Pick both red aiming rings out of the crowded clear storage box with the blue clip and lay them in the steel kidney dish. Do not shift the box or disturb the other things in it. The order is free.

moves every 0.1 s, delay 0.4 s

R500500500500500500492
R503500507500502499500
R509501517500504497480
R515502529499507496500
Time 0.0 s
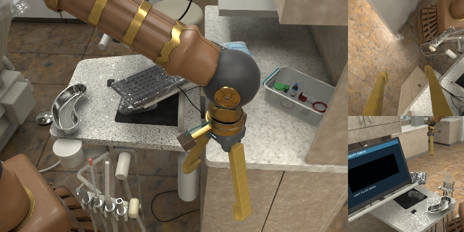C545 R521669359500600500434500575140

R519503540499510494469
R523504546500511493500
R524504548501512492464
R525504548501512491500
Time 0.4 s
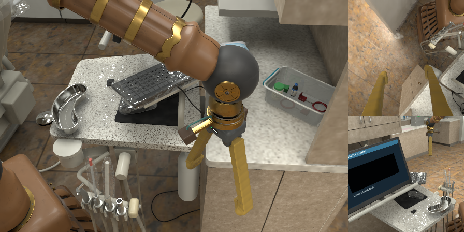C545 R525670366503600499439503579137

R525504549501512491470
R526505549502512491500
R526505548503512491476
R526505548503513491500
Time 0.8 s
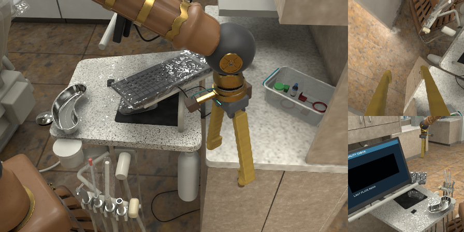C545 R536671387514599496455510589102

R527505548504513491478
R527505548504513491500
R527506547504513491477
R528507547505513491500
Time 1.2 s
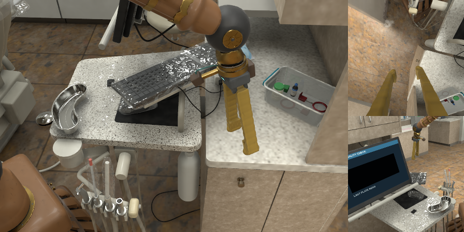C545 R547674408524597493474513596070

R529506546505513490482
R530507545505513490500
R531507545506513490500
R531509545507514490500
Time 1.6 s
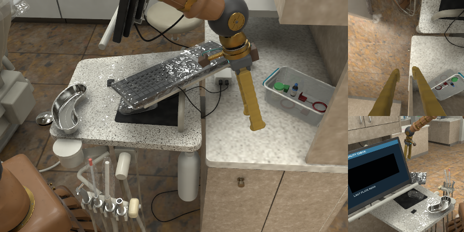C545 R559676429535593491496511599042

R531509544507514490500
R533510543507513490500
R534511543507513490500
R534512541507514491500
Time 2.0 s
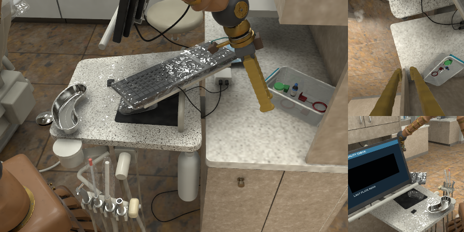C545 R573680448545589489518503598031

R534514540507514491500
R535515539506513490500
R536516538506512490500
R535518536505511491500
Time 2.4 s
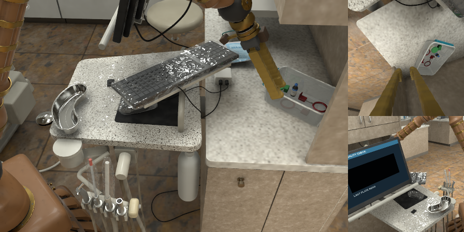C545 R587684467553584486538491592031

R532519531503510492500
R525517524502508493500
R518513515501505494500
R511509509500503496500
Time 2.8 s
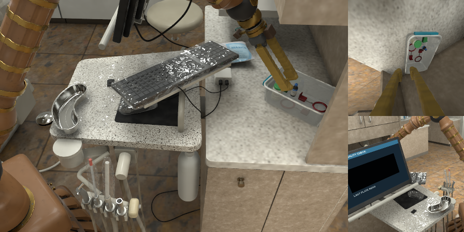C545 R603691484560578482553478582031

R506506505499501498500
R504503503
R502501501500500499500
hold
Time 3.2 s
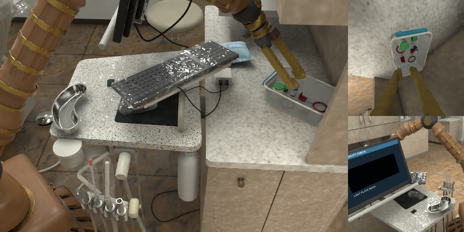C545 R611698491563574477559473576031

hold
R506510501496502501500
R513520502492503502500
R517527501490504504500
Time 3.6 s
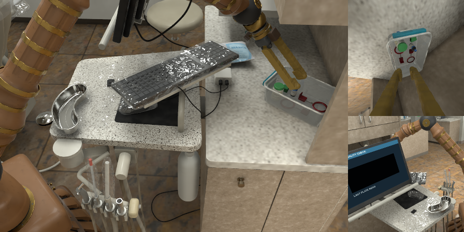C545 R612699492564573476559473576031

R517528499489504505500
R515529494488504506500
R514526490489503506500
R511521489493502504500
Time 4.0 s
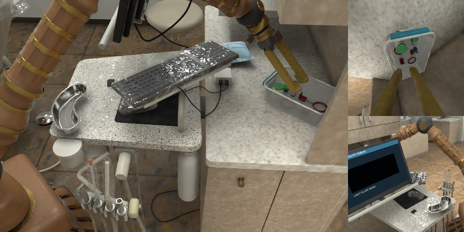C545 R617706493560573467563482576031

R508516489
R506510492499500500500
R504506495
R502502498
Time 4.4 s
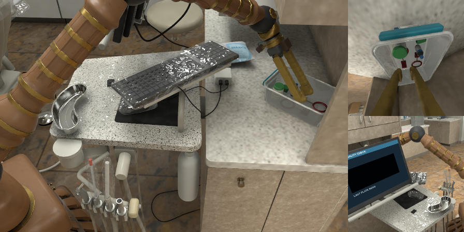C545 R623717489551572454567499574031

hold
hold
R503505496
R506509493
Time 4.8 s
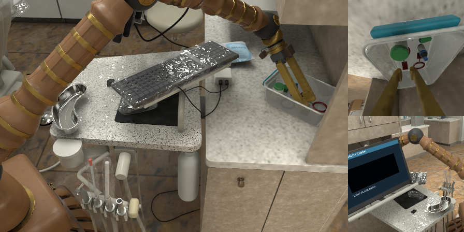C545 R624720486551572453567500574031

R507511492
R506510494
R505508495
R504504497
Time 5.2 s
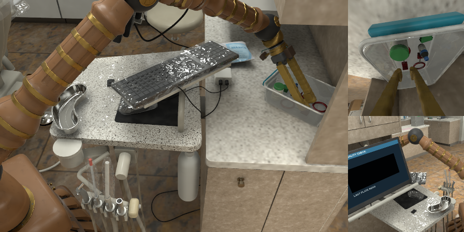C545 R626722485551572453567500574031

R502502498
hold
R500499500
R500499500500500500470
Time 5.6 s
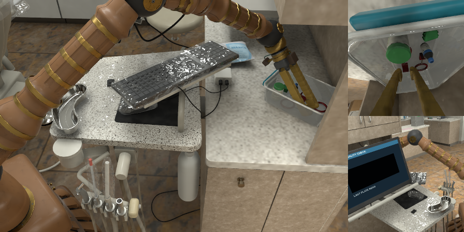C545 R628726483551572453567500574031

hold
hold
hold
hold
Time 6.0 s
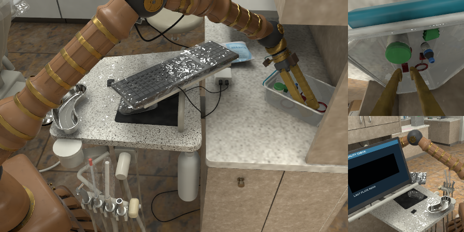C545 R628726482551572453567500574031

hold
hold
hold
R500498500
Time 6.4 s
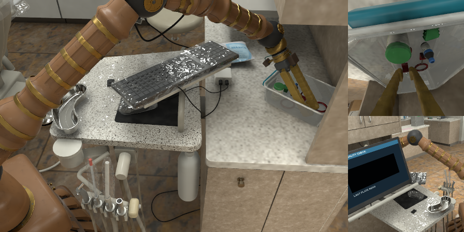C545 R628726482551572453567500574023

R500490500
R500482500
R500478500
R500477500
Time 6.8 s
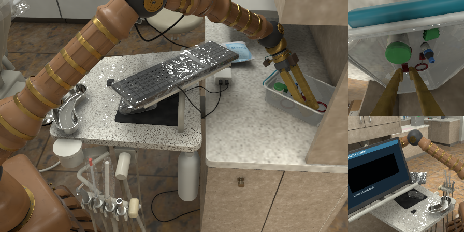C545 R628726482551572453567500574023

R500476500
R501476499500500498500
R503479497500499494500
R504481495500497491500
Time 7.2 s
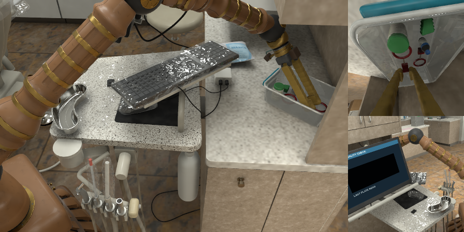C545 R628717482551572453567500574023

R500478494500496491500
R496474494501496492500
R494478496502496495500
R494485497501497498500
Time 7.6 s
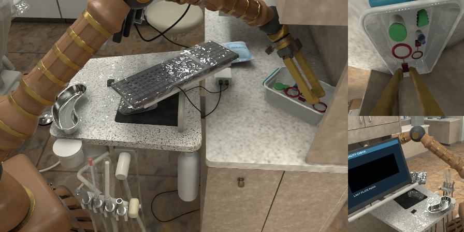C545 R629708481557568454566495575023

R496493498
hold
hold
hold
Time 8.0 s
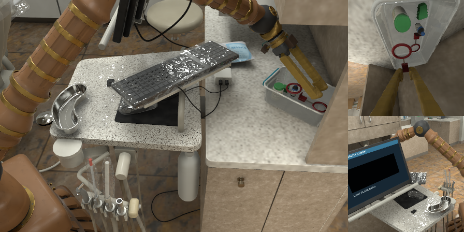C545 R627699479566563459560488579023

R489497497503500501500
R477493494505501503500
R464488491508501505500
R456487489509502507500
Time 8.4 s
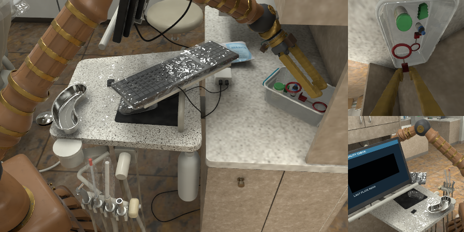C545 R627699479565563459561489579023

R451485488510502508500
R449485488509503509500
R449484488508503509500
R449484488508503509500
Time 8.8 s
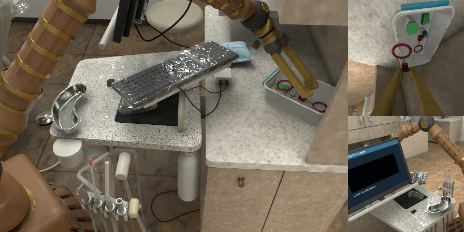C545 R613695476562570465562484577023

R449484488507503509500
R449483488506504508500
R449483488505504507500
R449483489504504507500
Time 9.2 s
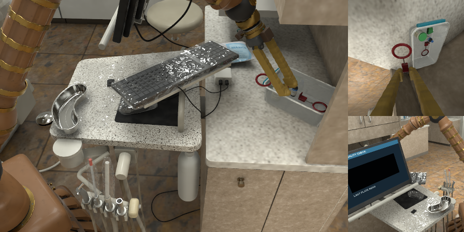C545 R590688471554580473566480572023

R449484489503504507500
R449485489502504507500
R448485491501503506500
R447485492500504505500
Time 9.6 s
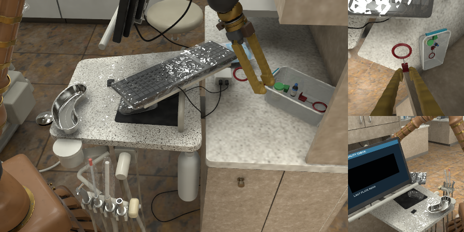C545 R568681466545586477571480567023

R448485493500504505500
R448486493499504505500
R447488494499504505500
R446489495498504504500
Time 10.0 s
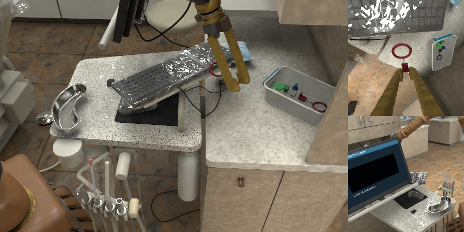C545 R545675462539589477576483563023

R447489495497505504500
R447490496497505503500
R446492496497505503500
R445493497496504503500
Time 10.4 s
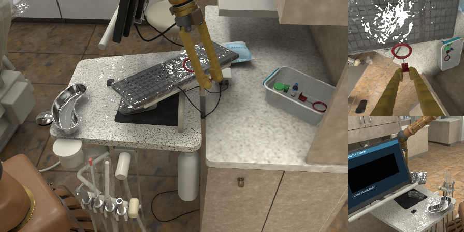C545 R522669459534590474579487560023

R446495498495504502500
R446497498495505502500
R445499499495505502500
R445501500495505502500
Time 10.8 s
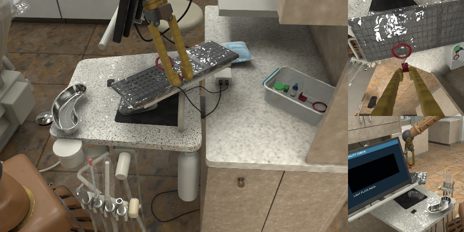C545 R499666457531589467583492555023

R446503500494505501500
R446505500494505501500
R446506501494505501500
R446507501493505500500
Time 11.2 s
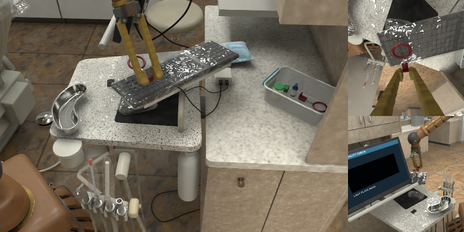C545 R475666457529586459586495550023

R446509502493505500500
R446511502493505500500
R447514502493505500500
R449516502492505499500
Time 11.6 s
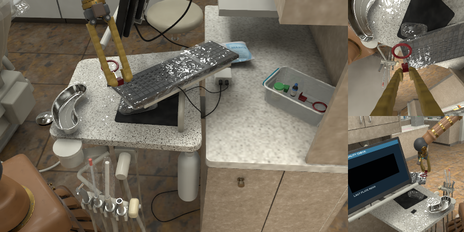C545 R451668457529581449589497546023

R450520502492506499500
R452524503493506499500
R456530503493505500500
R461535503494504500500
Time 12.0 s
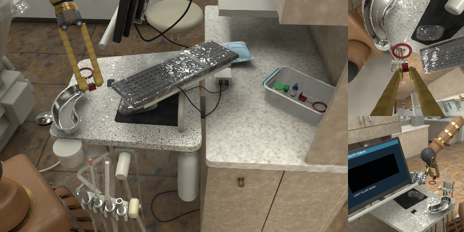C545 R429674458529573438591498541023

R471539502496504500500
R481540501498503500500
R490533501
R496522501
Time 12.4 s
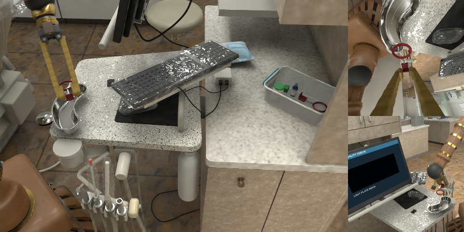C545 R409687459529564429593499537023

R499514501
R500508501
R500504500
R500501500
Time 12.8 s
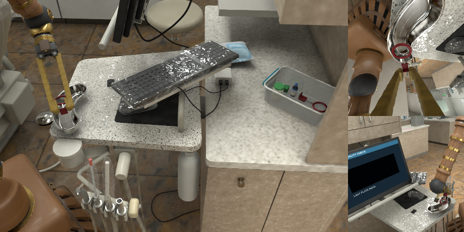C545 R404701459527562427594500534023

hold
hold
R500507503
R500514505500501500500
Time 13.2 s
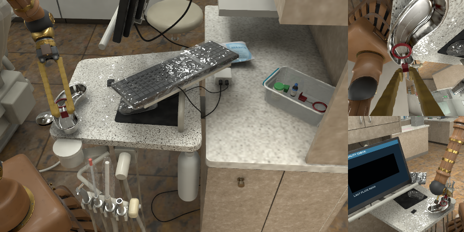C545 R404703459527563427594500534023

R500516503
R500514501
R500511500
R500507500500500500510
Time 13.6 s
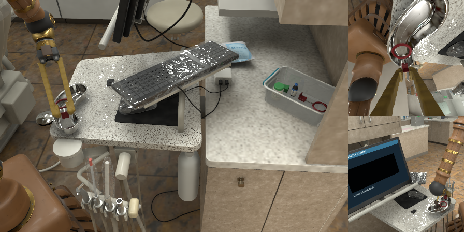C545 R404707461526563427594500534023

R500503500500500500508
hold
hold
hold
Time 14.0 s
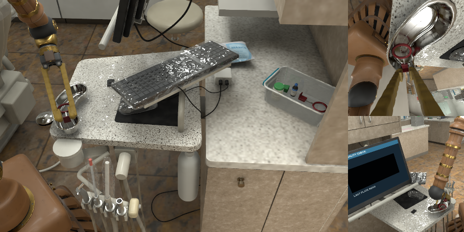C545 R404711461526563427594500533023

hold
hold
hold
R498490504
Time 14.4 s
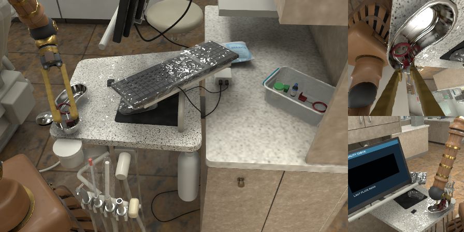C545 R404712461526563427594500533031

R497478509
R501464513502500501500
R508455515504500502500
R520452511506499503500
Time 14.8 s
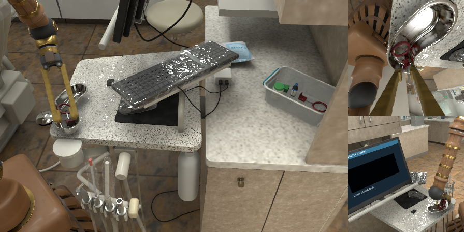C545 R404710461526563427594500533031

R532453506508498504500
R541460500510497505500
R546467497510497504500
R549473496510497503500
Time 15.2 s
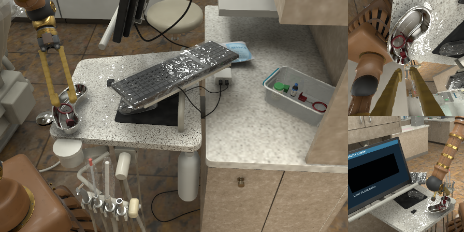C545 R408692467524568431594501534031

R549478494510496503500
R549482494509495502500
R550485494509495501500
R551488494509496501500
